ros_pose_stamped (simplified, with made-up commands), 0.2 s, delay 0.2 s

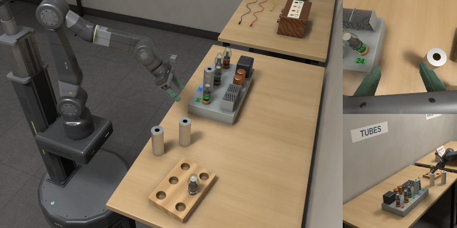R 545 103 199, 60 13 -79, 21 -98 0, 68. Base. Camera 939 -893 1029, -30 69 -66, 92 39 -1
pose: {position: {x: 0.5450, y: 0.1031, z: 0.1992}, orientation: {x: -0.941, y: -0.100, z: -0.321, w: 0.036}}
gripper: {position: 0.0684}
base: {forward: 0.0000, left: 0.0000, turn_left: 0.000}

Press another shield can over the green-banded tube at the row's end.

pose: {position: {x: 0.5414, y: 0.0265, z: 0.1791}, orientation: {x: -0.947, y: -0.031, z: -0.319, w: 0.013}}
base: {forward: 0.0001, left: -0.0001, turn_left: 0.000}
